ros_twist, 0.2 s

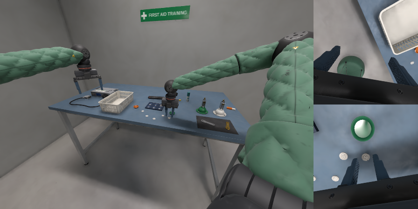R 599 -506 30, 0 0 -100, -82 -57 0, 32. L 893 -92 218, 0 0 -100, 0 -100 0, 110. Camera 136 -59 441, 72 -52 -46, -58 -81 0

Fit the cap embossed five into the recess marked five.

right_twist: {linear: {x: -0.005, y: 0.002, z: -0.014}, angular: {x: 0.00, y: 0.00, z: 0.00}}
right_gripper: {position: 0.032}
left_twist: {linear: {x: 0.000, y: 0.001, z: 0.000}, angular: {x: 0.00, y: 0.00, z: 0.00}}
left_gripper: {position: 0.110}
